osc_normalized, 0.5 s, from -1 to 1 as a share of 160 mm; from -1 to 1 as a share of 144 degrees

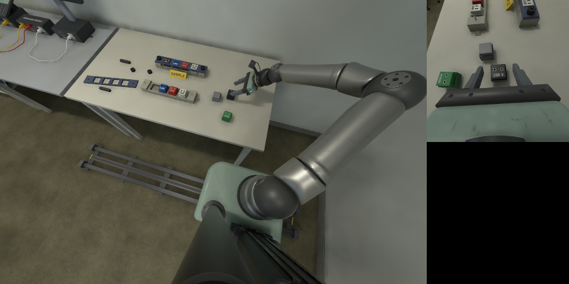R 546 216 74, -2 76 -65, 100 2 0, 66. Base. Camera -14 166 688, 35 11 -93, 29 -96 0

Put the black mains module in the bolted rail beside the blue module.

[0.000, 0.033, -0.086, 0.000, 0.000, 0.000, -0.20, 0.000, 0.000, 0.000]
